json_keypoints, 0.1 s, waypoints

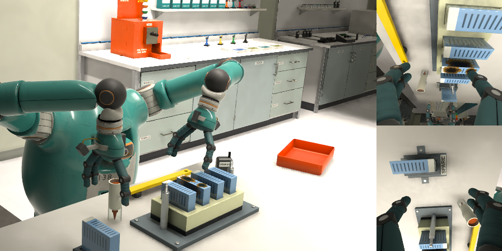R 480 -297 162, -1 0 -100, -100 0 1, 113, tips 0 -66 146, 12 64 146, -12 64 146. L 454 13 164, 0 -42 -91, 100 1 0, 112, tips 0 65 145, 12 -64 147, -12 -64 147. Base. Camera 1349 -989 676, -64 71 -30, 72 69 7
{"right": {"points": [480.4, -297.1, 282.1, 546.1, -296.8, 161.6, 412.9, -297.3, 162.6], "thumb": [0.0, -66.1, 145.5], "index": [11.5, 64.3, 146.4], "middle": [-11.5, 64.0, 146.4]}, "left": {"points": [453.6, 62.7, 273.4, 519.7, 13.2, 164.1, 387.3, 12.2, 164.6], "thumb": [0.0, 65.4, 145.0], "index": [11.5, -64.1, 146.8], "middle": [-11.5, -64.0, 146.6]}, "base": [0.0, 0.0, 0.000]}

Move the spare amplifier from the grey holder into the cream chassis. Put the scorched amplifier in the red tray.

{"right": {"points": [519.1, -339.5, 274.5, 585.1, -339.4, 154.1, 451.7, -339.1, 154.9], "thumb": [0.0, -66.4, 145.1], "index": [11.5, 64.7, 146.3], "middle": [-11.5, 63.8, 146.5]}, "left": {"points": [492.3, 38.4, 271.0, 559.1, -9.5, 161.2, 426.2, -10.9, 161.4], "thumb": [0.0, 65.3, 145.8], "index": [11.5, -64.0, 146.8], "middle": [-11.5, -64.6, 146.4]}, "base": [0.1, 0.1, 0.000]}
